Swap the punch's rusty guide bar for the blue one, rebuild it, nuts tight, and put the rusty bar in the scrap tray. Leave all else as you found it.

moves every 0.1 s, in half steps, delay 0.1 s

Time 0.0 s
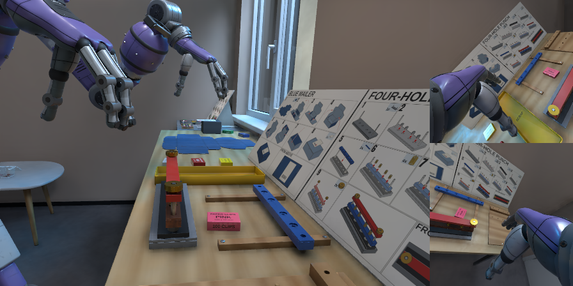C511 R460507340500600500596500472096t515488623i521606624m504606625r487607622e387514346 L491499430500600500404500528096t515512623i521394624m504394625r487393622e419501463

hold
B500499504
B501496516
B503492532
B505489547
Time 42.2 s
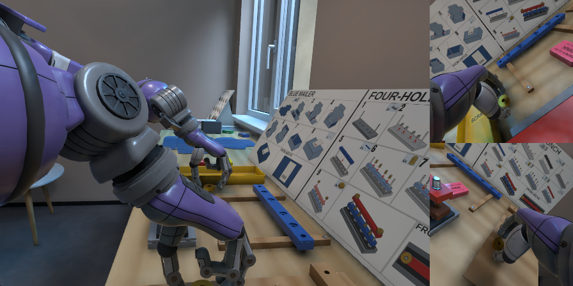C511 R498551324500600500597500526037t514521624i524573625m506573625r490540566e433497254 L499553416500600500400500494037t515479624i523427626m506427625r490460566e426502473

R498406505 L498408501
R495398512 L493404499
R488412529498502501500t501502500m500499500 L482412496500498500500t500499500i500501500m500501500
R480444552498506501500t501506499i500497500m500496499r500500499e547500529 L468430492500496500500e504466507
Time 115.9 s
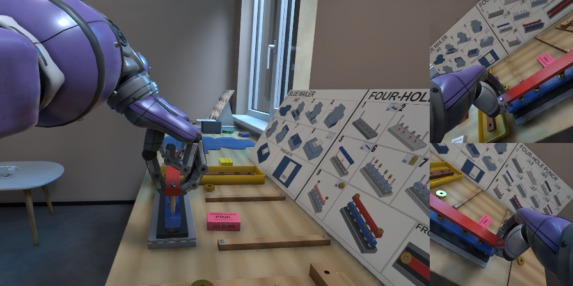C511 R486535355500600499599500516018t515529624i524563625m507563625r489543556e457501277 L476535411500600500401500484018t515469623i523436625m506436625r490457556e424490478

R500510500 L500510500
R499508498 L500508500
L500504500
hold
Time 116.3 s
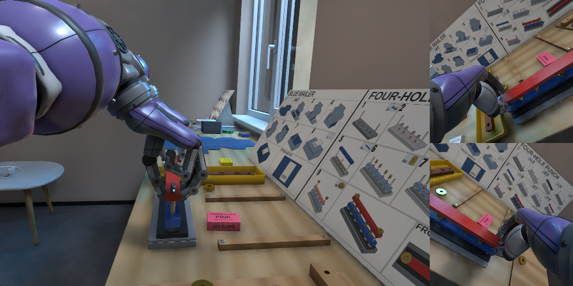C511 R485537355500600500599500516018t515529624i524563625m507563625r489543556e456502277 L476537411500600500401500484018t515469623i523436625m506436625r490457556e424492478

R500500500
hold
R500502500t501514496i499493498m499493497 L500502500t501488496i500506498m500507497
Rt501500500i500499500m500499500 Lt500499500i500501500m500501500
Rt500499500i500501500m500501500 Lt500501500i500499500m500499500
Rt500499500i500502500m500502500 Lt500501500i499498500m500498500
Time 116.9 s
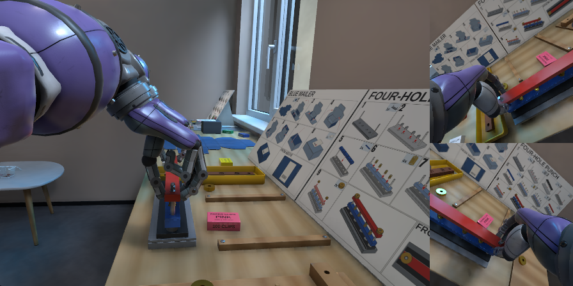C511 R486537355500600500599500516021t515527624i524563626m507563625r489543556e456502277 L476537411500600500401500484021t515471624i523435625m506435625r490457556e424492478

Rt500499500i500502500m500502500 Lt500501500i500497500m500498500
Rt500498500i500503500m500503500 Lt500502500i500497500m500497500
Rt500493500i500507500m500507500r500499504 Lt500507500i500495500m500495500r500501504
Rt500495500r501498506 Lt500506500i500496500r500501505
Rt500497500r501497507 Lm500497500r500501505
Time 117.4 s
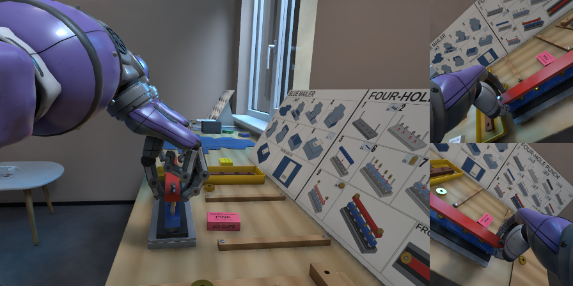C511 R485537355500600499599500516031t515523624i524569626m507569625r489542558e456502277 L476537411500600500401500484031t515476624i523430625m506430625r490458558e424492478

Rr500499505 Li501499500r500501505
R500488500r500500504 L500488500r500501505e502486504
R500470500 L500470500
R502458492t500499500i500501500m500501500r500500502e506474494 L508458502t500502500i500499500m500499500
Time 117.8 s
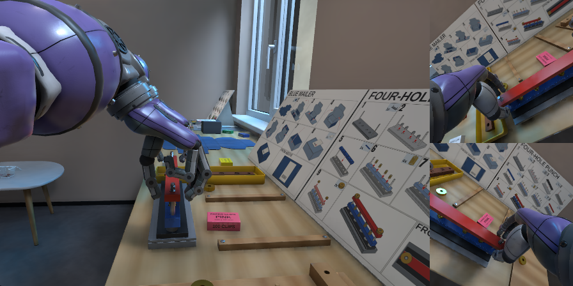C511 R485536355500600500599501516035t515521624i524572626m507572625r490540564e457502277 L476536411500600500401500484035t515478624i524428625m506428625r490459564e424491478

R509456479500498500500e497470481 L525456505500504500500
R518466457500496500500e476470456 L550464509500508500500
R527482431500494500500e452472431 L575480517500510500500
R533492414500492500500e434472424 L583500519500510500500t500500501
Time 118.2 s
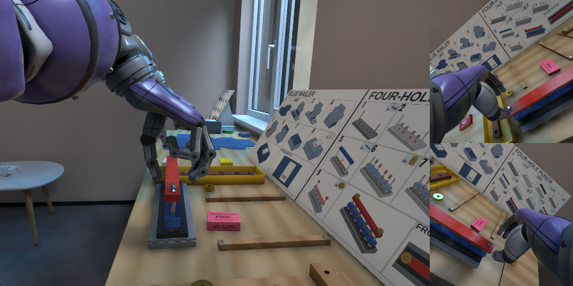C511 R488528349500600500598500518037t515521624i524573626m507573625r490540566e453495268 L484528413500600500401500488037t515480624i524427625m506427625r490459566e426486477

R537498408500492500500e426472426 L576518518500510500500
R532506415502492499500e429476440 L555544514500508500500
R527516424502494499500e438478452 L534576509
R520538444500496500500 L517586502499502498500
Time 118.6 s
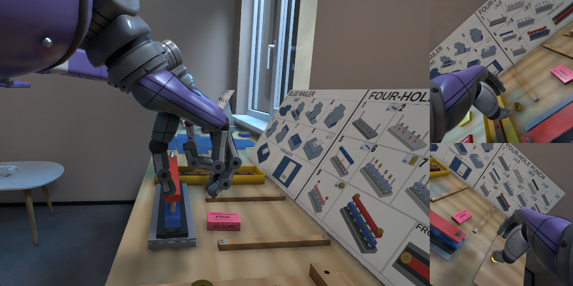C511 R495527332500600500597500523037t515521624i524573626m507573625r490540566e441491257 L497531416499600500400499493037t514480625i524427625m506427625r490459566e428487476

R513562466 L505572502
R507574483500498500500 L500552500
R503566494 L500532500
R501548497 L500516500
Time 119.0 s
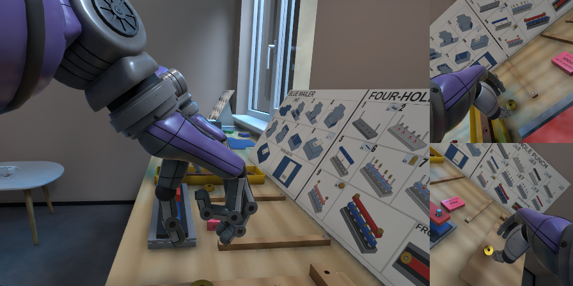C511 R498539324500600500597500525037t515521624i524573626m507573625r490540566e435491253 L499546417500600500400500494037t514480625i524427625m506427625r490459566e427494475

R500532500
R498518501
hold
hold
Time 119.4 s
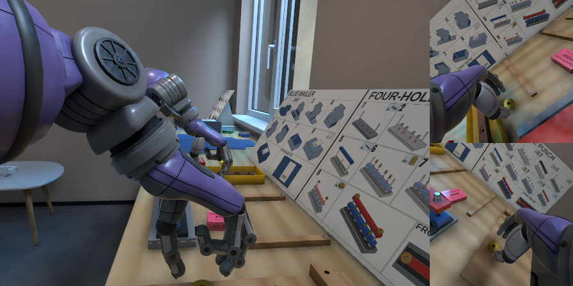C511 R498547324500600500597500525037t515521624i524573626m507573625r490540566e434493253 L499549417500600500400500494037t514480625i524427625m506427625r490459566e427496475

R500500500
hold
R500506500 L500506500
R500514500 L500514500
R501522502 L500524500
R501528502 L500530500
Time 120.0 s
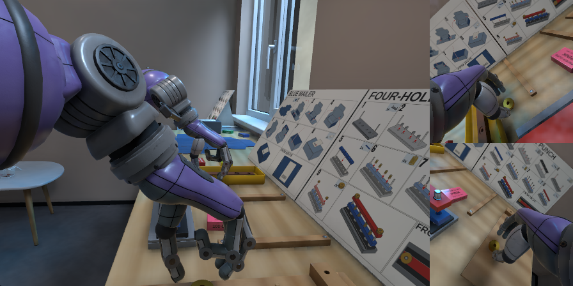C511 R498548324500600500597500525037t515521624i524573626m507573625r490540566e434494253 L499550417500600500400500494037t514480625i524427625m506427625r490459566e427496475

R500526500 L500528500
R499522498 L500522500
R502514499 L497514499e500500500
R500506500 L500506500
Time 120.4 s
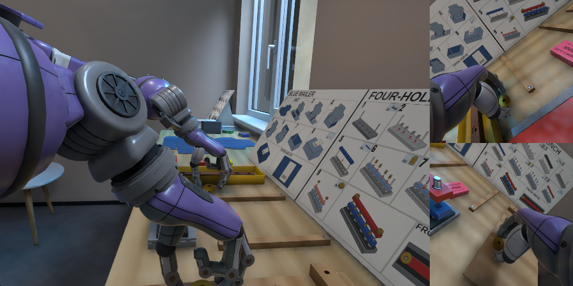C511 R498553324500600500597500525037t515521624i524573626m507573625r490540566e434496254 L499555417500600500400500494037t514480625i524427625m506427625r490459566e426499474

hold
hold
R500500500t500505500i500494500m500494500 Lt501493500i500505500m500506500
Rt500511500i500488500m500489500 Lt501488500i500510500m500511500
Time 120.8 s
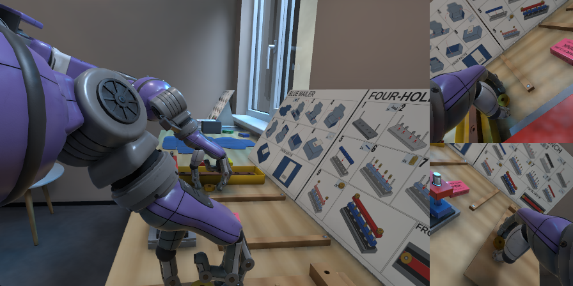C511 R498554324500600500597500525035t515521624i524572626m507572625r490540566e434496254 L499556417500600500400500494035t515478625i524428625m506428625r490459566e427498474

Rt500511500i500488500m500488500 Lt500488500i500511500m500512500
Rt500509500i499493500m500494500 Lt500495500i500504500m500505500
Rt500501499i499497499m499499499 Lt500497499i499500500m500502499
Rt501507498i499495498m499497498r500500498 Lt501490497i499502499m499504498r500500499
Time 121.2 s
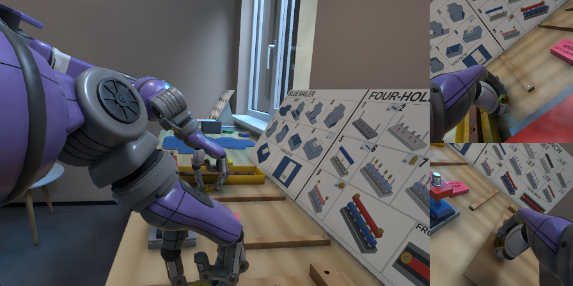C511 R498554324500600500597500525021t515528625i524564626m507564626r490540566e434496254 L499556417500600500400500494022t515472626i524435626m507436626r490459566e427498474

Rt502513496i499493497m499494497r500500497 Lt501485495i499505498m499506497r500500497
Rt502515496i499493498 Lt501485495i499506498m500507497
Rt502515496i498492498m500494498r500500497 Lt501485496i499508498m500509497r500500497
Ri498491498r500500497 L500498500r500500497
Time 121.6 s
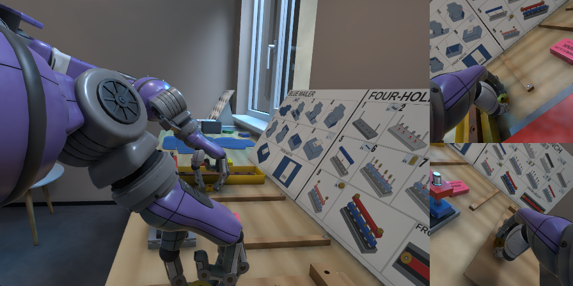C511 R498554324500600500597500525020t515528624i524563626m506563625r490540563e434496254 L499556417500600500400500494020t516470624i523435625m506435626r490459563e427498474

R500496500 L500496500
R500494500r500501497 L500494500i499507498r500500497
R500486500 L500486500
R500476500 L500476500t500489497i500504499m500506498r500499497
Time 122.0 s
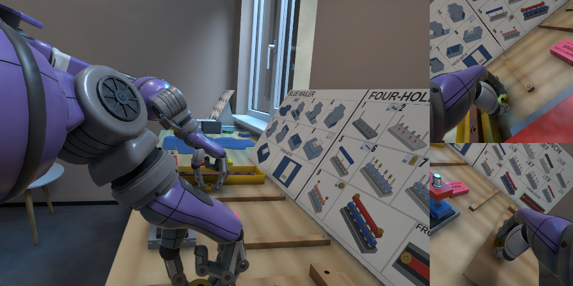C511 R498553324500600500597500525019t515528624i524563626m506562625r490541559e434496254 L499555417500600500400500494020t515471625i524436625m506436626r490459559e427498474

R500454500t501515496i499491497r500501497 L500454500r500499497
R502426499 L500426500
R498408505 L495404498500502500500t501488497m500507497r500499498e503452510
R494400514500496500500 L486394496500506500500
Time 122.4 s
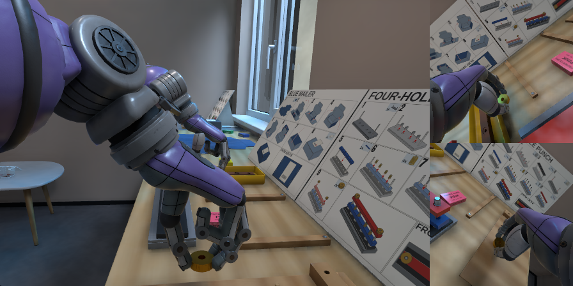C511 R498539324500600500597500525019t514528624i524563626m506562625r490542556e434492253 L499541416500600500400500495020t515471625i524436625m507436626r490458556e427492475

R487416532500490500500e524478510 L468406495501512502500i499505499
R478446557500484500500 L442436488501522502500t501487496r500499500
R470472580500480500500 L421466483500530500500t501485496i499506499m499508497
R463490592500476500500 L413492481500532500500i499507498
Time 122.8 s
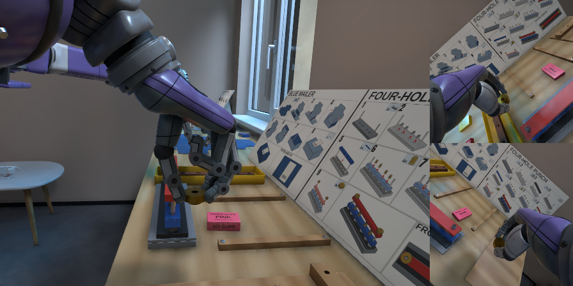C511 R495527333501600500594499533019t514528624i524563626m506562625r490542556e439489255 L490527414500600500400500506020t515471625i524436625m507436626r490457556e425485478

R461498596500474500500 L424508484501528502500
R464504590501474502500 L449518489499520503500e471498518
R472510571501480502500 L475518495498510501500t501487496i499505498
R485518540500490500500 Lt500488497i499504499m500507497
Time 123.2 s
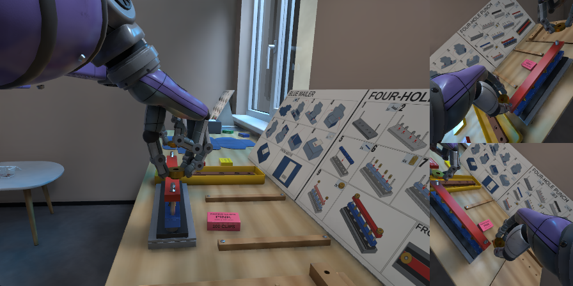C511 R486527353500600500586500551019t514528624i524563626m506562625r490542556e451495267 L476528411500600500403500524020t515471625i524436625m506436626r490457556e416485484

R492516518500496500500 L499504498t500489497
R497508504
R500502500
hold
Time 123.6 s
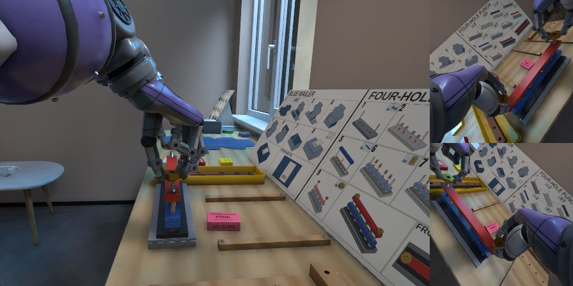C511 R485529355500600500585500552019t514528624i524563626m506562625r490542556e452497269 L476529411500600500403500524020t515471625i524436625m506436626r490457556e416485484

hold
R501502502 L500502500
R501506502 L500506500
R501510502 L500510500
R500512500t503515496r500501500 L500512500
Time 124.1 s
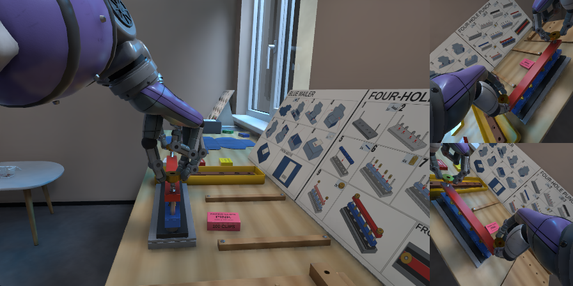C511 R485530355500600500585500552019t514528624i524563626m506562625r490542556e452497269 L476530411500600500403500524020t515471625i524436625m506436626r490457556e416486484

R500512500 L500512500
R500512500 L500512500
hold
hold
